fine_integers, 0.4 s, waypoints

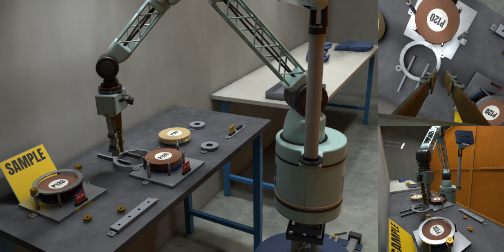R 714 376 956, 2 0 -100, -14 99 0, 28. Base. Camera -128 1652 1619, 35 -86 -36, -93 -36 -6
71396,37602,95576,-2154,31181,43,2801,0,0,0

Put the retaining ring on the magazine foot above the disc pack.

70711,36050,93600,685,31252,-46,2801,1,-3,-1
